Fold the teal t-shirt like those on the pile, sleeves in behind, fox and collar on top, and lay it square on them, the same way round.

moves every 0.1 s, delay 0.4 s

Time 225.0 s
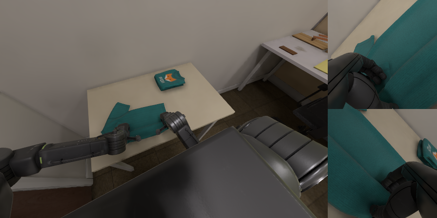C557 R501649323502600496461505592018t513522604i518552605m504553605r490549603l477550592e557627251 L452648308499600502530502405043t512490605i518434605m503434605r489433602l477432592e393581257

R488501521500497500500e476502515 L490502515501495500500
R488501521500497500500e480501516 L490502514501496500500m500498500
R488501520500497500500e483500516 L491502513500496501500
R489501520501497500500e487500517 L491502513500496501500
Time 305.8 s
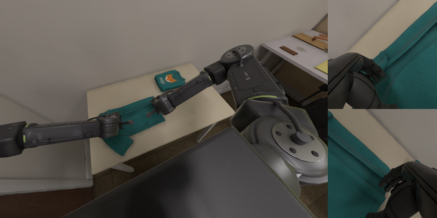C557 R490640341499600503458497591044t513511604i518568605m503567605r490570602l477565592e565562338 L442640318499600503542503409048t513489604i517429606m503428605r489430602l477429592e393563264

R510500485t500502500i500498500m500499500 L504500461t500499500i500501500m500502500e494503490
R509501485t501517496i500492498m500497499 L505502462t500502500e499494500
R509503485t500502500i500497500m500499500 L506504463e506480514
R509504486t499495501i500502501 L505505466e516470527
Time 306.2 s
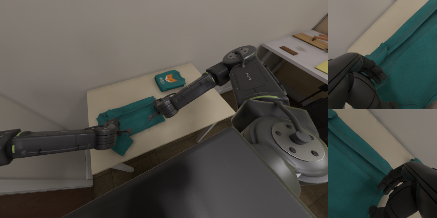C557 R492639337499600503458497591029t513520604i518561605m503562605r490562602l477563592e567562337 L443639308499600503542503409041t513487604i517433606m503433605r489434602l476432592e390562260

R508505488i500504501 L505506468e524466535
R507505489 L504506472e528469537
R506505491 L502505477499500500500e525476529
R504504493 L501504485e519486519
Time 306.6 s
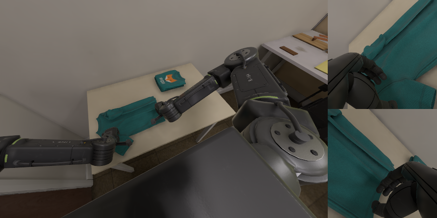C557 R495640334499600503458497591016t514528602i518555604m504559604r490560602l477562592e569563337 L444639298499600503542503409038t513485604i517435605m503435605r489434602l476432592e389562259

hold
L500501496
hold
hold
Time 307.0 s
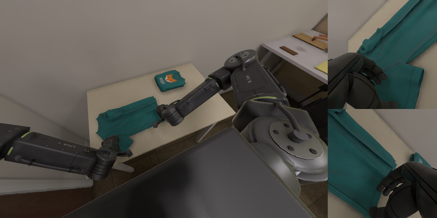C557 R497641330499600503458497591028t512519604i518559605m503560605r490560602l477562592e569565336 L446641289499600503541503409039t513486604i517434606m503435605r489434602l476432592e396553269

hold
hold
R499502497 L500503499
R499505495501500501500 L500506499
R499509494502500501500e492507500 L500510499
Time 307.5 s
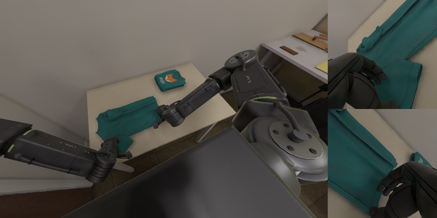C557 R497641330499600503458497591028t512519604i518559605m503560605r490560602l477562592e570565336 L446641287499600502542502409039t513486604i517434606m503435605r489434602l476432592e398550271

R499512494502500501500 L500512499e496513497
R499514495502500501500 L500513499e496515496
R499515497 L499514498e496515496
R500513498 L499513498e497514496
R500512499 L500512498e498513497
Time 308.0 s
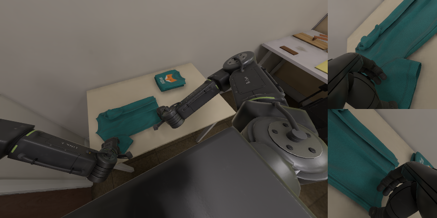C557 R497643329498600504458496591028t512519604i518559605m503560605r490560602l477562592e569566336 L446643287499600502542502409039t513486604i517434606m503435605r489434602l476432592e398552271

R501508499501500500500
hold
hold
R500502499 Lt500501501
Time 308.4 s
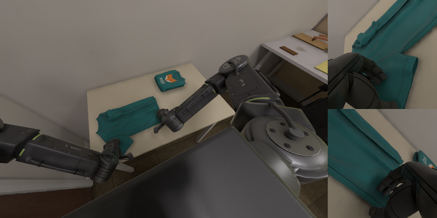C557 R497648328498600505458495591028t512519604i518559605m503560605r490560602l477562592e567569336 L446648287499600502541502409039t513486604i517434606m503435605r489434602l476432592e398557271

Lt500502501
Rt501498501
L500502499
Rt501502501i500497500m500498501r500497500l500497500 Lt500498500i500503500m500503500r500503500l501503500
Rt501505500i500495500m500496500r500495500l500495500 Lt500496500i500505500m500505500r500505500l501505500
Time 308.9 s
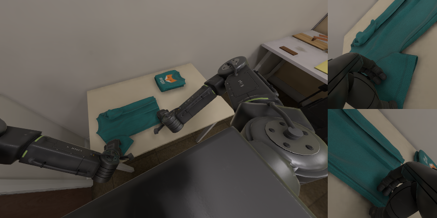C557 R497649328497600506458494591027t512520604i518559605m503560605r490560602l477562592e566571336 L446649287499600502542502409038t513485604i517434606m503435605r489434602l476432592e397559270

Ri500495500m500495500r500495500l500495500 Lt500496500i500505500m500505500r500505500l500505500
Rt501506500i500494500m500495500r500495500l500495500 Lt500496500i500506500m500505500r500505500l500505500
Ri500494500m500495500r500495500l500495500 Lt500495500i500506500m500505500r500505500l500505500
Rt501506500i500494500m500495500r500494500l500495500 Li500506500m500505500r500505500l500505500
Rt501508499i500494500m500495500r500494500l500495500 Lt501495500i500506500m500505500r500505500l500505500
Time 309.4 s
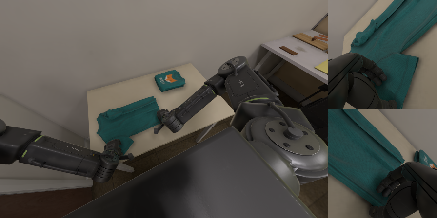C557 R497649328498600505458494591023t512521605i518556606m504557605r490556602l477558592e566570336 L446649287500600502542502409034t512484605i517438606m503438605r489438602l477436592e397559270

Rt501509499i500494500m500495500r500494500l500495500 Lt501495500i500506500m500505500r500505500l500505500
Rt500509499i500493500m500495500r500494500l500495500 Lt501494500i500506500m500505500r500505500l500505500
Ri500493499m500495500r500494500l500494500 Lt500494500i500507500m500505500r500505500l500505500
Rt500506500i500493498m500495500r500494500l500494500 Lt500494500i500507500m500505500r500506500l500505500
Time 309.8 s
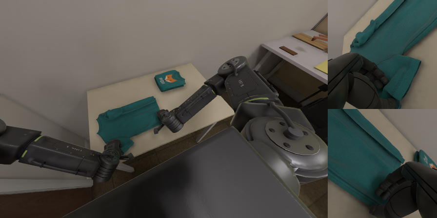C557 R497649328498600505458494591015t512523605i518549606m504551605r490550602l477552592e566570336 L446649287500600502542502409024t512481605i517444606m504444605r489444602l477442592e397559271

Rt500506500m500495500r500495499l501494500 Lt500494500i500507499m500505500r500506500l500505500
Rt500503499m500495500 Lt500494500i500508499m500505500r500506500l500505500
Rt500502499i499498500m500494500l501497500 Lt501494500i500507498m500505500r500506500l500505500
Rt502517494i499492497m500496498r500499500 Lt501493500m500505500r500506500l500506500
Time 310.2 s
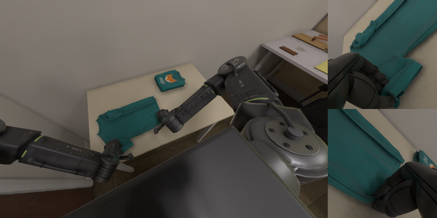C557 R497649328497600506458494591002t512530605i518543606m504545605r490543603l476545592e566571336 L446649287500600502542502409013t512477605i517452606m504450605r489450602l477448592e397559270

Rt504531487i498486494m501495496 Lt501497500m500505500r500505500l500506500
Rt506540478i498481490m501492494 Lt501496499i500503499
Ri497481490 Lt502481493i499508497m500504497
Lt504469486i498514493m501507495
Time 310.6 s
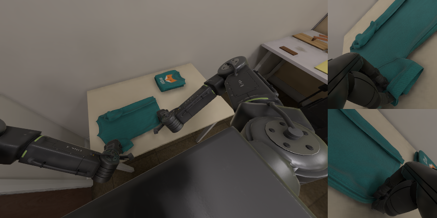C557 R497649328497600506458494591000t512529605i518542606m503541606r490539602l477540592e566571336 L446649287500600502542502409003t512473605i518458605m503456606r489457603l476455592e397559270

Rt505536479 Lt505462479i497519490m501509494
hold
hold
hold
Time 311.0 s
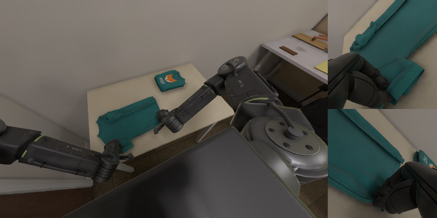C557 R497649328497600506458494591000t513534605i518543606m505543605r489538602l477540592e566571336 L446649287499600502542502409000t512471605i518458605m503459606r489461603l476460592e397559270

hold
R500500500499500500500 L499498500
R500498500 L499494501e501492502
R500495500 L500490501e502487504
R500492499498500499500 L500486501e502483504
R500490499 L500483501499500500500e501481502
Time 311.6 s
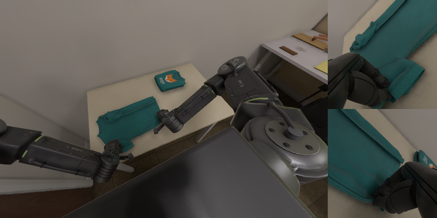C557 R497649328497600506458494591000t513534605i518543606m505543605r490538602l477540592e566571336 L446649287499600502542502409000t512467604i519457606m503458605r489461603l476460592e397559270

R500489499497500499500 L499482503e498480500
R499489501e501493500 L498483504e497480497
R499490503497500499500e502490501 L497484505499500500500e496480496
R499492504 L496486506e496482496
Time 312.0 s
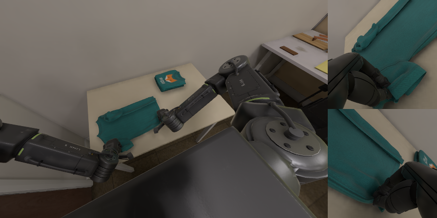C557 R497648328498600504458495591000t513535605i518543606m505544606r490538602l477540592e567570336 L446646287499600502542502409000t512467604i519457606m503458605r489461603l476460592e398556271

R499493504498500499500 L496488505499500499500e496483495
R499495502 L497491504e497487496
Le498493497
hold
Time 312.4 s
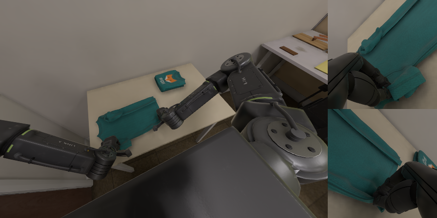C557 R497645328499600501458498591000t513535605i518543606m505544606r490538602l477540592e568567336 L445641289499600501542501409000t512467604i519457606m503458605r489461603l476460592e397551270

hold
hold
hold
hold
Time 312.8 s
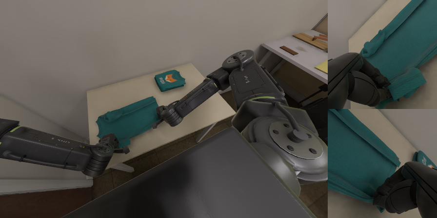C557 R496643329500600500458500591000t513535605i518543606m505544606r490538602l477540592e568565336 L444638290500600500542500409000t512467604i519457606m503458605r489461603l476460592e396546269

R500498500 L499496501
R499497502 L497491504
R498496503 L496487508
R498495504 L494484511
R497495505 L493484513
R497494506 L492483515
R496495507499500499500 L492485517499500500500e495485490
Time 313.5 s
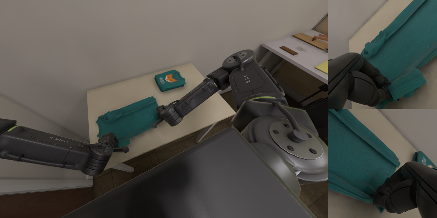C557 R496643329500600500458500591000t513535605i518543606m505544606r490538602l477540592e568565336 L444638291500600500542500409000t512467604i519457606m503458605r489461603l476460592e396545269

R496494508498500499500 L491485519e491490487
R496495509497500498500 L490487521498500499500e488496484
R495495509496500498500 L488488523497500499500e487500483
R495496509495500498500 L487491524496500498500e488504484
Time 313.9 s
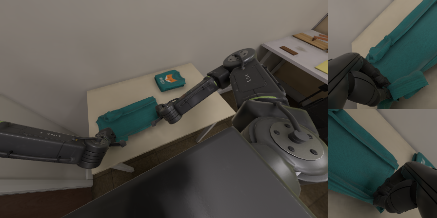C557 R495641331500600500458500591000t513535605i518543606m505544606r490538602l477540592e568564336 L441632295500600500542500409000t512467604i519457606m503458605r489461603l476460592e395540266

R495497510494500498500 L486493526496500498500e489507486
R494498511493500497500 L486497528496500497500e491512489
R494500512492500496500 L485501529496500497500e492515492
R494502512492500496500 L485505529495500497500e495519496
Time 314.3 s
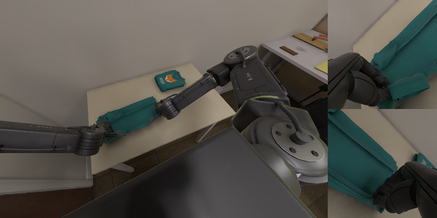C557 R494640334502600497458504591000t513535605i518543606m505544606r490538602l477540592e567562337 L438629302501600497542497409000t512467604i519457606m503458605r489461603l476460592e392538262

R494504512492500496500 L485509528495500497500e497521499
R495505510493500497500 L487512526495500498500
R495505509493500497500 L488513523496500498500
R496504508494500498500 L490514520496500498500
